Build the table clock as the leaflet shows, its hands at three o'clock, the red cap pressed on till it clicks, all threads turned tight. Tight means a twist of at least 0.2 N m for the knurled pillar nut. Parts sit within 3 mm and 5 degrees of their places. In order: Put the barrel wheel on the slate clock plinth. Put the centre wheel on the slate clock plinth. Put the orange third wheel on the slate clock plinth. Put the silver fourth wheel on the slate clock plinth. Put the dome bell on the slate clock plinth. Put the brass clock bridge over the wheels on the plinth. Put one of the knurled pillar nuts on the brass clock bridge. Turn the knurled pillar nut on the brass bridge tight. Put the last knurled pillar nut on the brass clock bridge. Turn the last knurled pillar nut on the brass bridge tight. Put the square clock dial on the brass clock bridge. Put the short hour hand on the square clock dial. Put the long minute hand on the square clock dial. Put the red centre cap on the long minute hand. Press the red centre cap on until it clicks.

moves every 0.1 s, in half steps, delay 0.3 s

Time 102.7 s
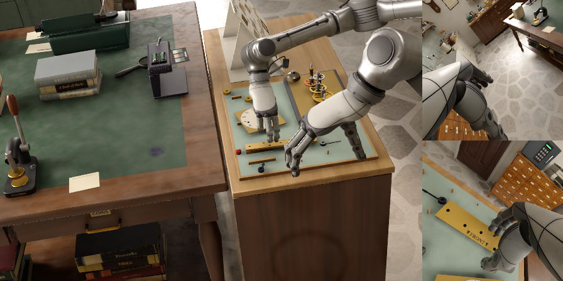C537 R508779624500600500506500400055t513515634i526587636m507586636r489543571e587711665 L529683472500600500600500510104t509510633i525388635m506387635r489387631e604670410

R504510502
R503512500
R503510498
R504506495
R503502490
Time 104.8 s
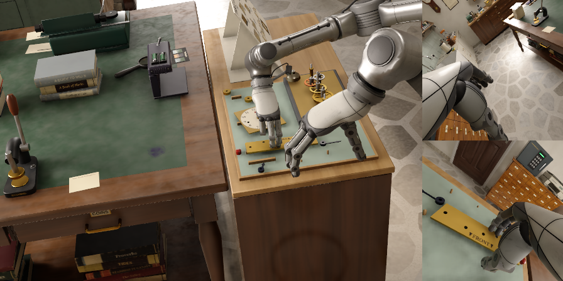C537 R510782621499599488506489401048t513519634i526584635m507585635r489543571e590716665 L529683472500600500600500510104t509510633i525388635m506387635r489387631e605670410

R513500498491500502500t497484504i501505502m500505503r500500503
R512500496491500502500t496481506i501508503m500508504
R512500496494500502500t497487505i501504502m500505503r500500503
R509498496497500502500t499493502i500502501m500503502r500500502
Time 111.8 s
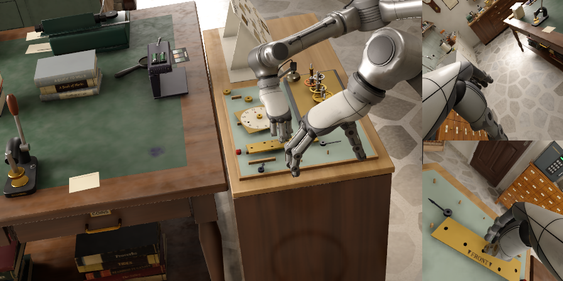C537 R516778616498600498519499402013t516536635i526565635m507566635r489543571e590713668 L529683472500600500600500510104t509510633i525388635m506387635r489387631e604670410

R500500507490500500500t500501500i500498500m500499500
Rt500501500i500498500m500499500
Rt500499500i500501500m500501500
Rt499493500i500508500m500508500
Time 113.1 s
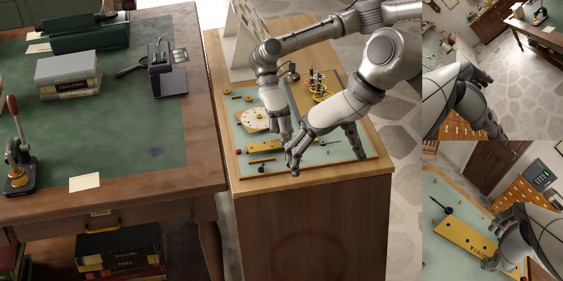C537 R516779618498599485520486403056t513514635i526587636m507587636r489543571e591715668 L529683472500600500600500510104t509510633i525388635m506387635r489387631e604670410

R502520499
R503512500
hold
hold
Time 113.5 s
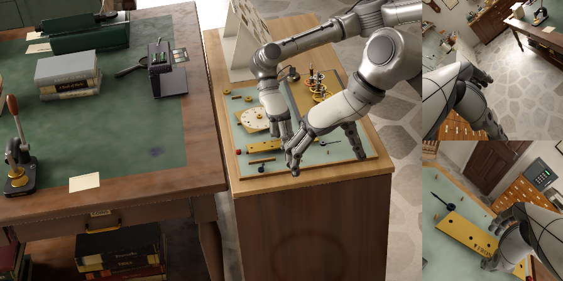C537 R516784618498599485520486403056t513514635i526587636m507587636r489543571e591717666 L529683472500600500600500510104t509510633i525388635m506387635r489387631e604670410

Rt500500499
hold
R503502500500500500500t500503500i500499500m500499500
R503500500503500500500t501508500i499497500m500497499r500500499
R503500500504500502500t501511500i499495500m500495499r500500497
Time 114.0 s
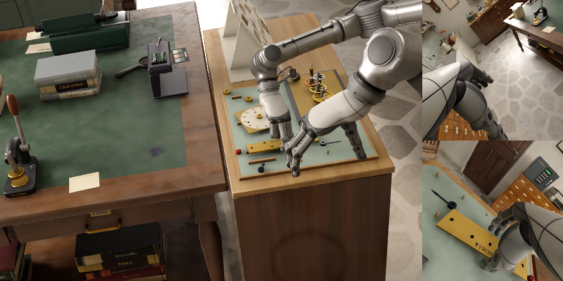C537 R516784618497599486520487403056t513514634i526587636m507587636r489543571e591717666 L529683472500600500600500510104t509510633i525388635m506387635r489387631e604670410

Rt501512499i499495500m500495499r500500497
Rt501511498i500494499m500494499r500500497
Rt500510498i500494499m500494499r500500497
Rt500509498i500494499m500493499r500500497
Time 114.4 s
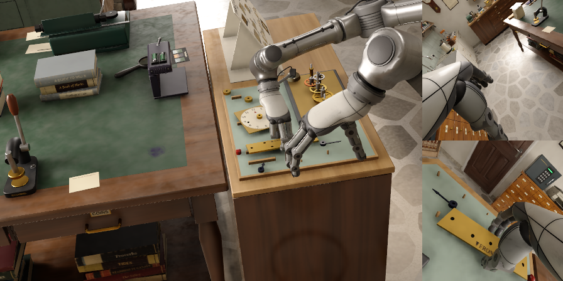C537 R516784618497599488520489403046t514521634i525584636m507583635r489543569e591717666 L529683472500600500600500510104t509510633i525388635m506387635r489387631e604670410

Rt500509498r500501497
Rt500510498r500501497
Rt500510499r500501497
Rt500510499r500501497
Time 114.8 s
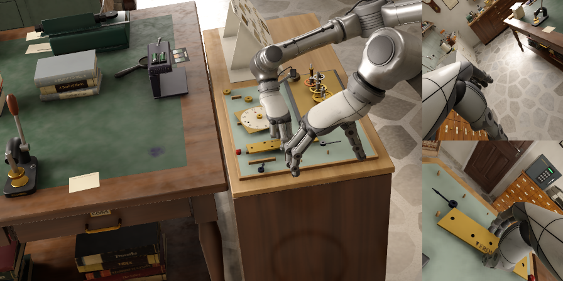C537 R516784618497599488520489403043t514522633i525582635m507582635r489544565e591717666 L529683472500600500600500510104t509510633i525388635m506387635r489387631e604670410

R503496498503500500500t500510499
R503496498507500500500t500510498r500501499
R503496498510500500500t500510498m500495499r500502499
R502496496513500500500t500510498
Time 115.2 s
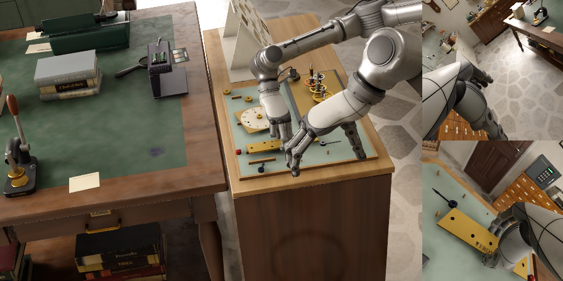C537 R516784618497599489520490403043t514522634i525582635m507582635r489545561e592717666 L529683472500600500600500510104t509510633i525388635m506387635r489387631e604670410

R502498493513500500500t500510499
R502500493511500502500t500507499i500495499m500495499
R502500493508500501500t500508499i500495500m500495500
R501500492t500509499
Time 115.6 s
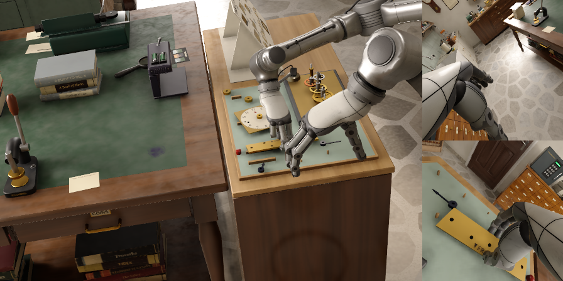C537 R516784617496600497520498402036t515526633i525579635m507579634r489547560e591716667 L529683472500600500600500510104t509510633i525388635m506387635r489387631e604670410

R501500492t500510499i500495500m500495500
Rt501510498
Rt501511497
Rt501511497
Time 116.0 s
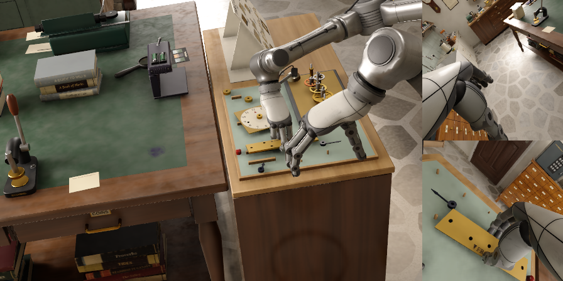C537 R516783617496600502519502402035t514525634i525577635m507576635r489547560e590715667 L529683472500600500600500510104t509510633i525388635m506387635r489387631e604670410

Rt501511498
Rt501510498i499498499m500498499r500499501
Rt500503499i500502500m500502500r500498504
Rt499496500i500506500m500507500r500499506
Rt499493500i500507501m500508501r500497508
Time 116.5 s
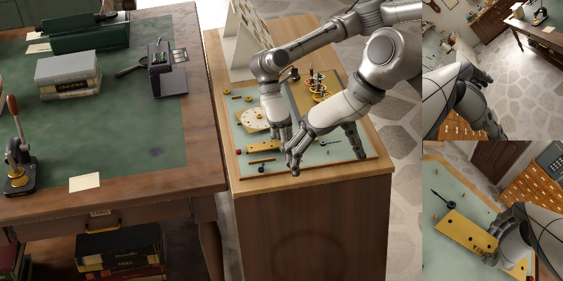C537 R516784617496600502519502402035t514524634i526576635m507576635r489547560e590715666 L529683472500600500600500510104t509510633i525388635m506387635r489387631e604670410

Rt499493500r500498507
Rt499494500i500503500r500499505
Rt500497500
Rt500500501
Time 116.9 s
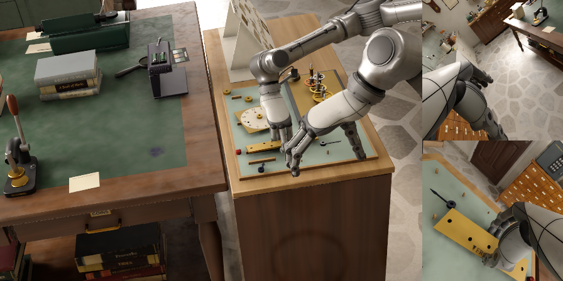C537 R516784616496600501519502402046t514520634i525582635m507583635r489544568e590715666 L528683472500600500600500510104t509510633i525388635m506387635r489387631e604670410

R502496503493500500500t500501500
R503492508480500497500
R501490512474500495500t500502500m500499500
R501490512471498494500t500508499i500497500m500496499r500500499
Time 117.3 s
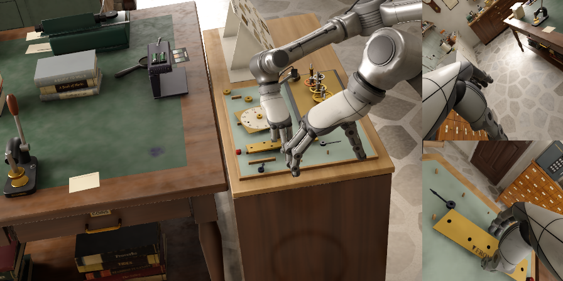C537 R516784616496600500520501402052t513516634i525584635m507584635r489544571e591716666 L529683472500600500600500510104t509510633i525388635m506387635r489387631e604670410

R501492512475498496500t501509499i500496500m499495499r500500497
R501496514482500496500t500509499i500495500m499495499r500500497
R500500513t500499501i500499500m500499501r500500501
R500502510500500500500t499499501i500499500m500500501e488494491
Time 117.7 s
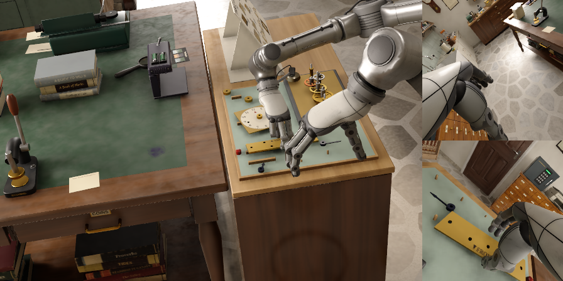C537 R516782618499598481520481404045t514521634i525583635m507582635r489544571e591718665 L529683472500600500600500510104t509510633i525388635m506387635r489387631e604670410

R501502504506500501500t500509498i500494499m500495499r500500501
R503502500508500501500t500501500i500499500m500499500r500500501
R505502496t500500501i500497500m500498500
R504500495t500502500m500499500r501500500
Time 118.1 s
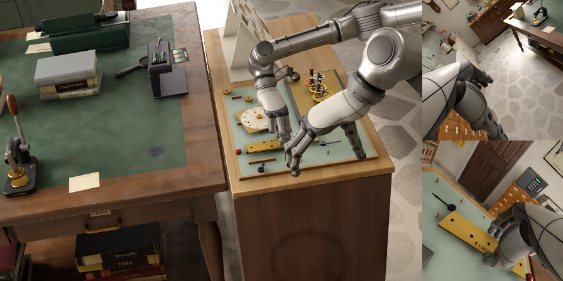C537 R515782620501597476520476405039t514524634i525580635m507579635r489544571e590717664 L529683472500600500600500510104t509510633i525388635m506387635r489387631e605670410

R502500493t500507499i500497500m500497500r500500498
R503500490t500507499m500497500r500500497
R502500489t500506499i500498500r500500497
R503500488497500500500t500507499r500500497
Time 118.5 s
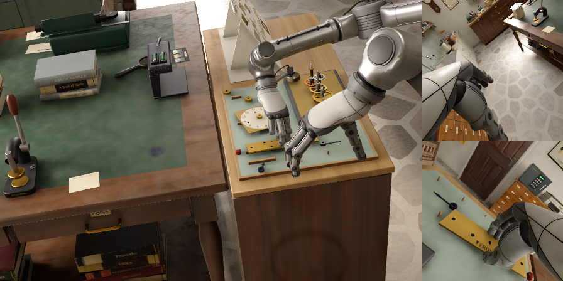C537 R515783620500598479520479404032t515527634i525576635m506576635r490544571e590717665 L529683472500600500600500510104t509510633i525388635m506387635r489387631e605670410

R503500488t500507499r500500497
R503500490497500500500t500506499r500500497
Rt500504499m500501500r500501498
Rt500502499i500501500
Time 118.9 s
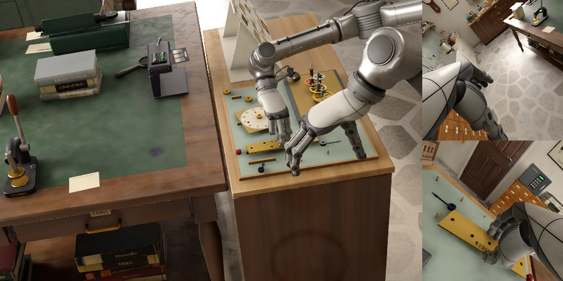C537 R515783618500598478520478404029t515528634i526574635m506573635r489544567e590718664 L529683472500600500600500510104t509510633i525388635m506387635r489387631e604670410

Rr500501501
Rt500501500i500502500m500501501r500500502
Rt500501500
R503500498503500500500t500500501m500502500r500499502
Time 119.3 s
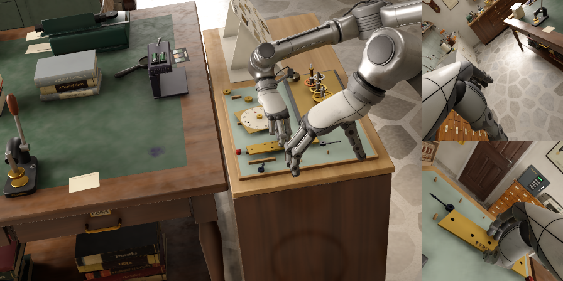C537 R515783618500597477520477405029t515528634i526574635m507574634r489545565e590718664 L529683472500600500600500510104t509510633i525388635m506387635r489387631e604670410

R503500500508500501500t500498500i500502500m500504500r500499503
R502500503510500503500t499496500i500502500m500505500r500499504
R501498502507500502500t499493500i500506500m500507501r500500504
R503496498506500501500t499497500i500502500m500502501
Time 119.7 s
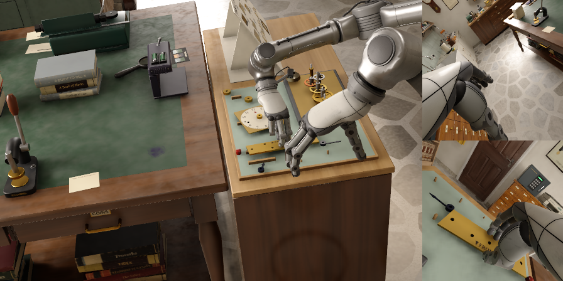C537 R515783618500598479520479404032t515527634i526576635m506574634r489544567e590718665 L529683472500600500600500510104t509510633i525388635m506387635r489387631e605670410

R504498492t499495500i500504500m500504500
R504500489507502502500t499494500i500506500m500506500
R505502486512502503500t499493500m500508500
R504502489514500502500i500504500m500506500
